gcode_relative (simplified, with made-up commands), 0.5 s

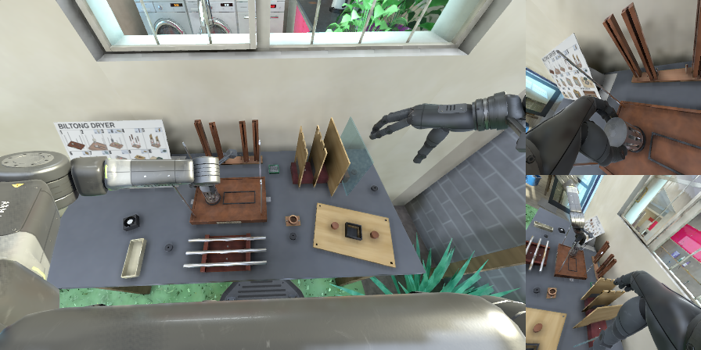R 385 -346 374, 12 17 -98, 56 80 21, 96, tips 15 -12 123, 21 106 124, 4 106 125, -13 107 122, -28 104 102. L 449 191 121, -1 -3 -100, -71 -71 3, 48, tips 15 -13 124, 24 -76 125, 6 -76 125, -10 -43 56, -22 -42 51. Base. Head -2 54. Camera 66 -4 712, 59 -2 -81, -3 -100 0

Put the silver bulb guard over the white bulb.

T2 G91 G1 X1.7 Y1.3 Z-6.4 A-1.8 B2.1 C0.0 S33.0
